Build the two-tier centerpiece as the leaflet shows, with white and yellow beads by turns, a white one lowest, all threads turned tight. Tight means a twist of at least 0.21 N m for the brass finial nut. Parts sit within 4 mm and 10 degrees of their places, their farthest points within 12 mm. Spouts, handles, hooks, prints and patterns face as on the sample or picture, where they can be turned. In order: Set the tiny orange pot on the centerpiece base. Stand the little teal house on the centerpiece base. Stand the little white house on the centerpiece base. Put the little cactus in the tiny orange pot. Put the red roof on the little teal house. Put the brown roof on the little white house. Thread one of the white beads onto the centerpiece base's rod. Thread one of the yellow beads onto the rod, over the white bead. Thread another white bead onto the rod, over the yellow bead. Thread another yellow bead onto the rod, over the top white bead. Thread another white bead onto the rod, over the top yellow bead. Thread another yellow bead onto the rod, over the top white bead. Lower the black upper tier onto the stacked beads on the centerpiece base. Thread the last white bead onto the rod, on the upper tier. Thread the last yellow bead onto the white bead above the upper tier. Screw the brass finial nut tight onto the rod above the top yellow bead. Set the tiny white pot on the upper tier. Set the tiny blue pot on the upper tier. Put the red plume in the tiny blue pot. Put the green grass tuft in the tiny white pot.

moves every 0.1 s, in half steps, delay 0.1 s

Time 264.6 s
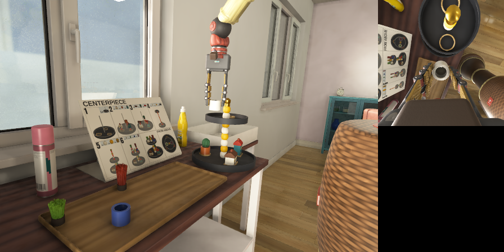C511 R528514485499600499594500467045e578387413

R544516559502528499500
R532538542501520498500
R516548519500512500500
R505542505
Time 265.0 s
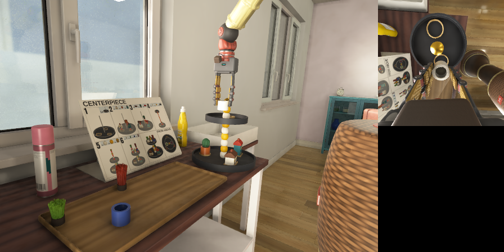C511 R537516498500600499586500449045e581391421

R501524496
hold
hold
hold
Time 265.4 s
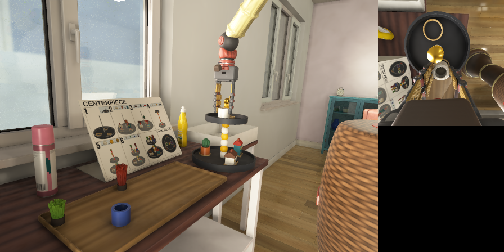C511 R539524500500600499584500446045e580394424

hold
hold
R499496496
hold
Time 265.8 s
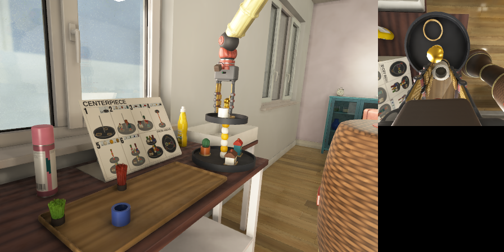C511 R539524500500600499584500446045e580394424

R500494494
hold
hold
hold
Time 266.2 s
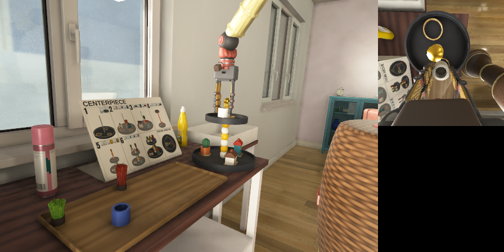C511 R538524499500600499584500446045e580394424

R502506499
R503514497
R503518497
R501512496
R501506496502500499500
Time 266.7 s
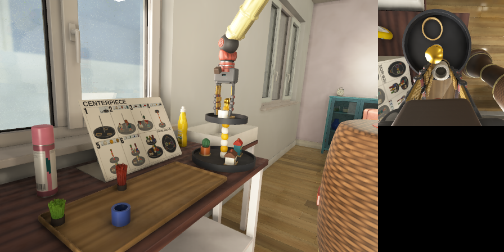C511 R539526499500600499584500446045e580395425

hold
hold
hold
hold
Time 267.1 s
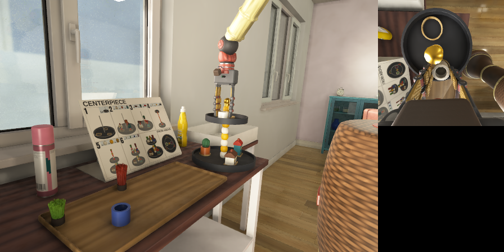C511 R539528499500600500584500446045e580396425

hold
R501498496500500500510
hold
hold
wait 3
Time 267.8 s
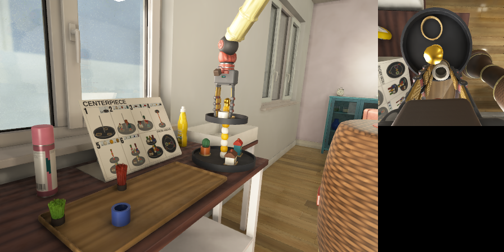C511 R539528499500600500584500446049e580396425

hold
hold
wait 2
R501476498
R501452498
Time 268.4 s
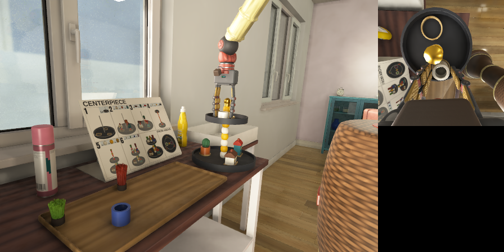C511 R539528499500600500584500446055e580396425

R498428493500498500500
R494422484500494500500
R479434463500484500500
R464458441500474500500
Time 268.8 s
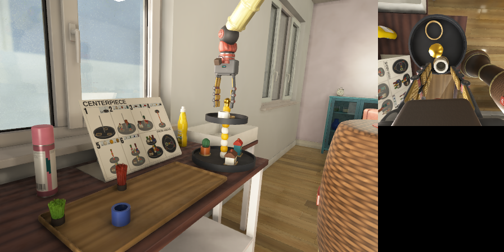C511 R538516498500600500585500448055e582390420

R452484423498466499500
R448502418498462499500
R448518416500460500500
R448524416500460500500
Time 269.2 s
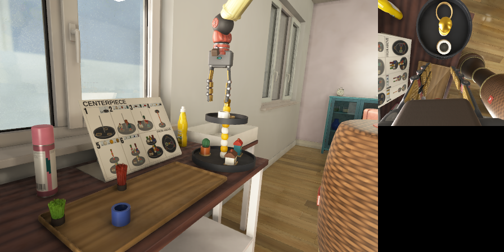C511 R528512484500600500595500469055e579385411

R448526416499462502500
R448528416498462501500
R448530416498462501500
R448530416500460500500
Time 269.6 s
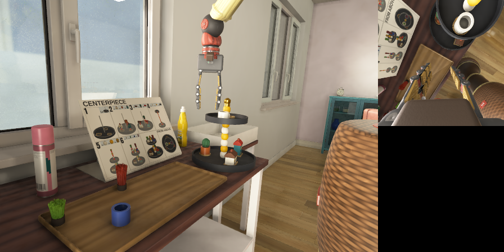C511 R517518467500600500600500497055e573385405

R450530416500460500500
R450526416499462502500
R448528418499462502500
R448528418498460501500
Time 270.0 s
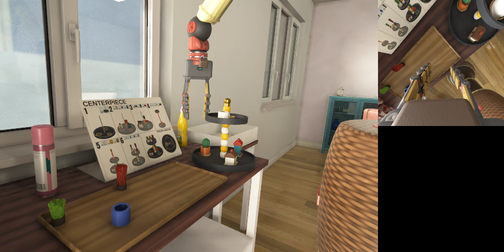C511 R505525449501600501597499526055e566386398

R449530418498460501500
R449528418499462502500
R449528418499462502500
R449528418499462502500
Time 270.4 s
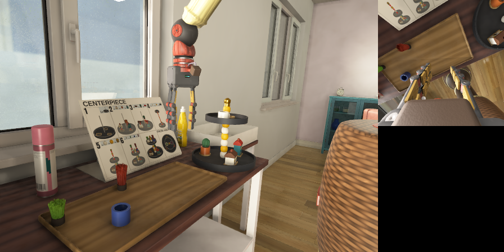C511 R493532432501600500585499552055e558389392

R449528418498460501500
R451530421498460501500
R451528421498462501500
R449530420499462502500
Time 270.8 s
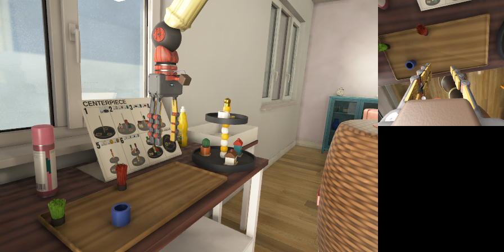C511 R482538414501600500566499575055e549394385

R449530418499462502500
R449534418499460502500
R451542421498460501500
R452554425498464501500
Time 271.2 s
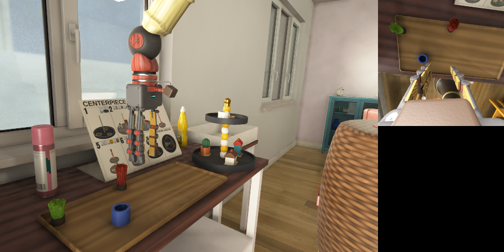C511 R470546397501600501542499591055e540400377

R461570436499470502500
R470578451499476502500
R484572473499486502500
R498552491
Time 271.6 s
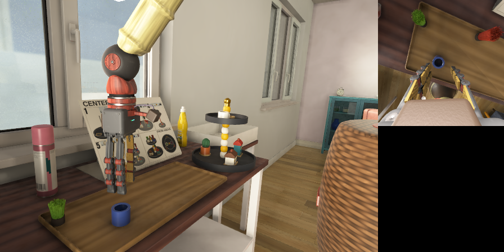C511 R461560383501600501520499598055e530412371

R506526502
hold
hold
R502496501
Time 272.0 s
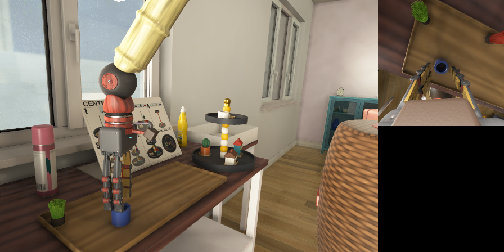C511 R460568382500600501518499598055e527418371

hold
hold
R503496503
hold
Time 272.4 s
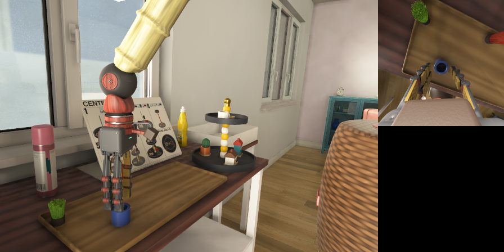C511 R460568382500600500518499598055e527418371

hold
R504496501
hold
hold
R502512501
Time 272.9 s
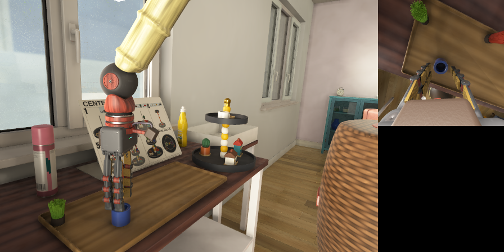C511 R460568382500600500518500598055e527418371

R499528502498498499500
R502536501
R499532502
R504518501
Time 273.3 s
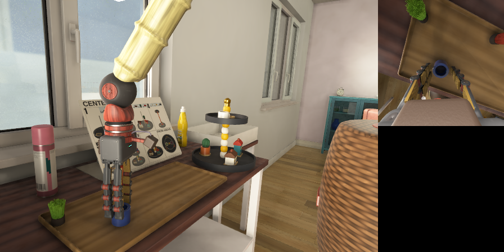C511 R460574382501600500518500598055e525422372

hold
R502494499
R502496499500500500487
hold
